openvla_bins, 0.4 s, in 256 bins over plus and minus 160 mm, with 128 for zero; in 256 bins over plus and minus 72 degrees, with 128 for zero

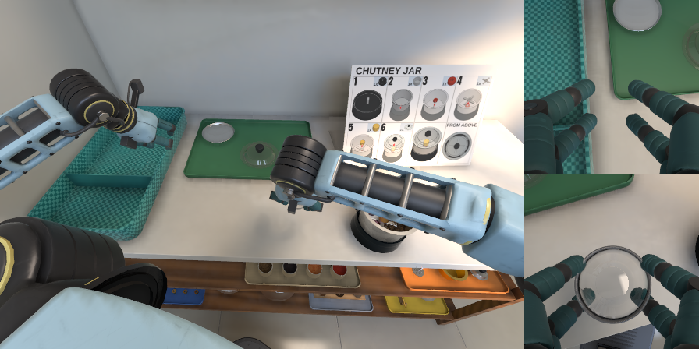R 82 51 535, 14 29 95, 95 22 -21, 49, tips 18 -31 131, 19 34 131, -19 27 131, -19 -25 130. L -257 -90 576, 8 12 99, 99 10 -9, 29, tips 19 22 131, 19 -23 131, -19 -22 131, -19 22 131. Base. Head 32 48. Camera 544, 0 -67 -74

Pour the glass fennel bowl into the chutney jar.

81 146 147 143 95 93 78 128 128 128 128 128 128 128 128 128 128 128 128 128 128 128 128 128 128 65 128 128 128 128 128 128 128 128 128 128 128 128 128 128 128 128 128
